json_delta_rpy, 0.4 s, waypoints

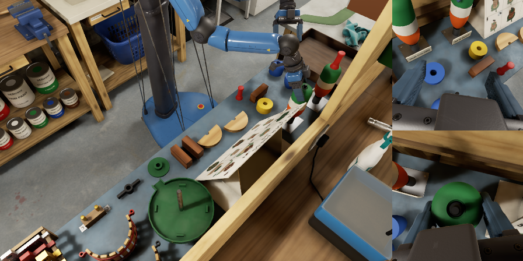R 691 -111 200, 49 8 -87, 16 -99 0, 69. L 534 122 240, 42 -66 -62, -84 -54 0, 94. Base. Camera 712 -979 1013, -29 49 -82, 86 51 0

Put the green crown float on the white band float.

{"right": {"position": {"x": -0.1, "y": -0.2, "z": -2.8}, "grip": 1.00}, "left": {"position": {"x": -0.1, "y": 0.1, "z": 0.3}}, "base": {"forward": 0.0, "left": -0.1, "turn_left": 0.0}}
